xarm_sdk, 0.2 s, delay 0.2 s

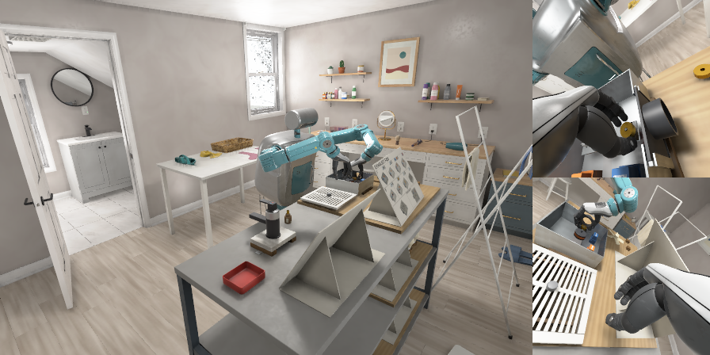R 550 -210 193, 0 0 -100, 40 92 0, 27, tips 15 26 125, 21 68 126, 5 68 126. L 439 160 68, 0 0 -100, 92 39 0, 31, tips 15 -24 124, 21 -70 125, 4 -70 125. Base. Camera 1250 -1461 665, -66 68 -32, 73 69 -4
right.set_servo_cartesian([550.2, -210.0, 193.3, 179.9, -0.1, 156.3])
right.set_gripper_position(242)
right.move_thumb(15.3, 25.7, 124.8)
right.move_index(21.3, 67.8, 125.6)
right.move_middle(4.5, 68.3, 125.9)
left.set_servo_cartesian([439.3, 159.8, 68.0, 179.8, 0.1, 113.2])
left.set_gripper_position(276)
left.move_thumb(15.5, -23.7, 124.1)
left.move_index(21.5, -69.9, 125.3)
left.move_middle(4.4, -69.9, 125.1)
base.move(0.0, 0.0, 0.0)

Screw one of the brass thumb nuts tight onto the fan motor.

right.set_servo_cartesian([550.0, -209.9, 192.6, 180.0, -0.1, 156.3])
right.move_thumb(15.2, 25.8, 124.8)
right.move_index(21.3, 67.0, 125.6)
right.move_middle(4.5, 68.6, 125.8)
left.set_servo_cartesian([439.3, 160.6, 67.5, 180.4, 0.1, 143.0])
left.set_gripper_position(274)
left.move_thumb(15.7, -23.3, 123.8)
left.move_index(21.5, -69.7, 125.3)
left.move_middle(4.4, -70.0, 125.1)
base.move(-0.2, 0.0, 0.0)
